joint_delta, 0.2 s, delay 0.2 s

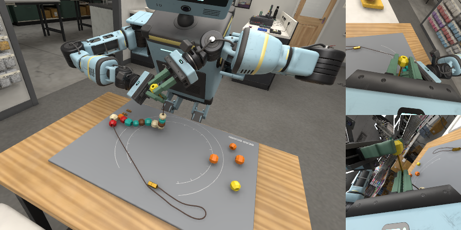R joints 106 38 -89 124 -22 -13 -45, 454 72 161, 28 96 1, 74 -21 -64, 4. L joints 143 49 -95 131 69 -49 69, 495 64 216, 56 -57 -60, -55 -80 25, 26. Torso joints 326. Base. Camera 961 307 475, -78 -29 -56, -42 90 11

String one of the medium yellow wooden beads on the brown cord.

R500500500500500500500496 L483514496535461494529474 B500500500
